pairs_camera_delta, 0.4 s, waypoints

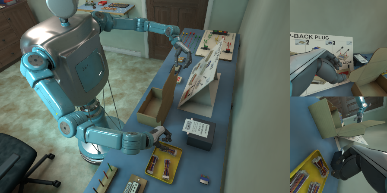R 101 210 776, 60 64 48, 41 -77 49, 13, tips 14 27 125, 15 67 125, 6 43 74. L 201 -178 985, -27 96 -3, -92 -24 32, 26, tips 15 -26 125, 21 -67 125, 4 -67 125. Base. Camera 783, -6 -70 -71

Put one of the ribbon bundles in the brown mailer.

R: position x=+4 y=+40 z=+41 rotation rx=-0.6 ry=+0.1 rz=+0.0 grip=+1 thumb thumb_x=+0 thumb_y=+0 thumb_z=+0 index index_x=-1 index_y=+1 index_z=+0 middle middle_x=+0 middle_y=+0 middle_z=+0 | L: grip=-1 thumb thumb_x=+0 thumb_y=+0 thumb_z=+0 index index_x=+0 index_y=+0 index_z=+0 middle middle_x=+0 middle_y=+0 middle_z=+0 | base forward=+0 left=+0 turn_left=+0.0
